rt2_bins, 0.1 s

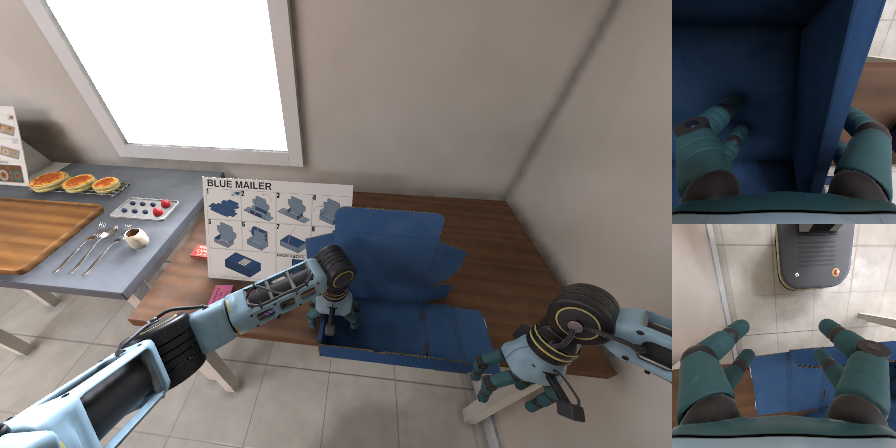R 296 -296 875, -18 14 -97, 7 99 13, 70, tips 19 -43 131, 19 43 131, -19 43 131, -19 -43 131. L 450 34 797, 1 2 -100, 5 100 2, 83, tips 19 50 131, 19 -50 131, -19 -49 131, -19 50 131. Base. Head 4 42. Camera 134 5 1420, 74 5 -67, 7 -100 0

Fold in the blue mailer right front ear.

0 129 128 121 128 121 128 95 128 128 128 128 128 128 128 128 128 128 128 128 128 128 128 128 128 128 63 128 128 128 128 128 128 128 127 128 128 128 128 128 128 128 128 128
